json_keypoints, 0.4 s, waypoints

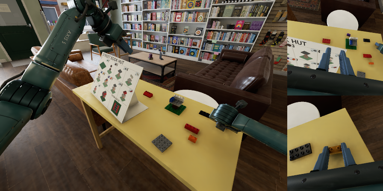R 524 -385 25, 46 -53 -71, -75 -66 1, 30. L 640 85 341, 50 -50 -71, -72 -70 -1, 22. Base. Camera 118 2 452, 84 2 -55, 3 -100 0
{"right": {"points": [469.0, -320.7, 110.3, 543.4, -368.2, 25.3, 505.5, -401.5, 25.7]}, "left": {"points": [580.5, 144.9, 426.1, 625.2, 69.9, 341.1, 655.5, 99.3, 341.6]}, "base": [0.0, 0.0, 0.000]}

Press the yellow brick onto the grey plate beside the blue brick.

{"right": {"points": [469.6, -316.3, 143.0, 537.5, -368.1, 58.1, 523.5, -382.7, 58.3]}}
